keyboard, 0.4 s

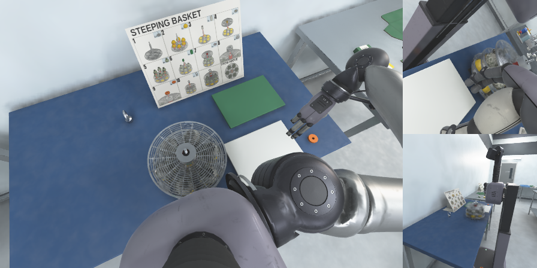R 295 469 219, 0 100 0, -79 0 -61, 62, tips 13 2 104, 20 76 105, 5 77 105, -8 34 55. Base. Head -24 67. Camera 645, 0 92 39, 100 0 0

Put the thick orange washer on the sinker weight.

> d48 f38 w12 e8 x14 thumb 0 10 0 index -1 -6 0 middle 0 -5 0 ring 0 0 -1
